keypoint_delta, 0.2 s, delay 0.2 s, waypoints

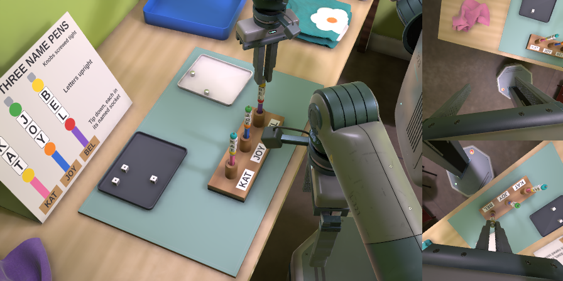R 122 901 945, 0 100 0, -93 0 -36, 14. L 165 766 467, 0 100 0, 3 0 100, 128. Base. Camera 1098, 0 77 64, 100 0 0

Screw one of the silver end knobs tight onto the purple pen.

R500499499497501495502501508 L499500501501500499501500499 B500500500
